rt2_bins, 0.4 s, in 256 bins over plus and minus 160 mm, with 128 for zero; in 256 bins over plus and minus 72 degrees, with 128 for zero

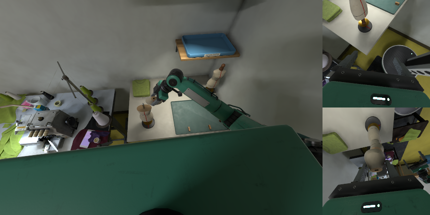R 495 -16 358, 3 56 -83, -100 6 0, 55. L 248 254 206, 39 -54 -74, -89 -42 -16, 110. Base. Camera 119 -24 915, 49 -5 -87, -12 -99 -1

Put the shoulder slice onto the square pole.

0 130 178 130 129 128 131 150 128 128 128 128 128 128 0 128 128 128
